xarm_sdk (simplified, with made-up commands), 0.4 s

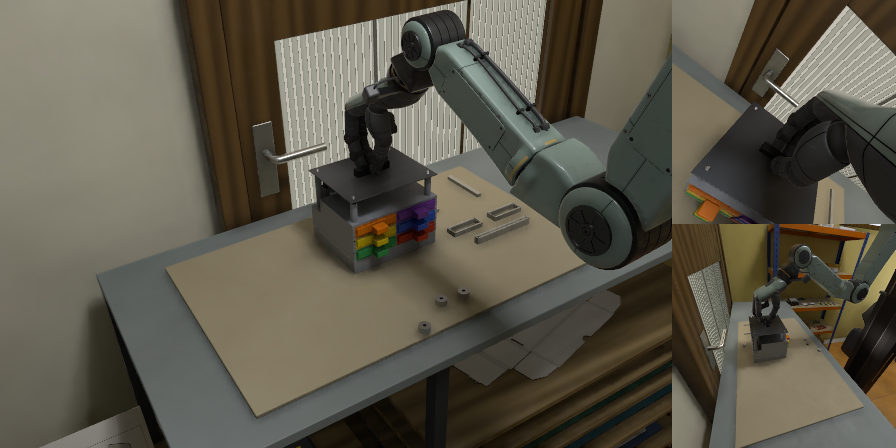R 630 177 165, 1 1 -100, 96 27 1, 7, tips 20 44 148, 31 70 150, 9 69 150, -13 51 67. Base. Camera -287 491 654, 82 -22 -53, -29 -95 -6
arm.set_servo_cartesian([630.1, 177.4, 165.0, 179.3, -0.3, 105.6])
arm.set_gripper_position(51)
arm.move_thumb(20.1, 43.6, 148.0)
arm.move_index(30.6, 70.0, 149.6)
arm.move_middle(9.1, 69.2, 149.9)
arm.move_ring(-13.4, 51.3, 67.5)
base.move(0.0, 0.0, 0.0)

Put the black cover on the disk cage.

arm.set_servo_cartesian([630.3, 177.4, 159.1, 179.3, -0.3, 105.6])
arm.set_gripper_position(0)
arm.move_thumb(21.1, 59.6, 143.0)
arm.move_index(29.6, 61.9, 147.6)
arm.move_middle(8.1, 60.1, 145.8)
arm.move_ring(-13.4, 50.9, 67.7)
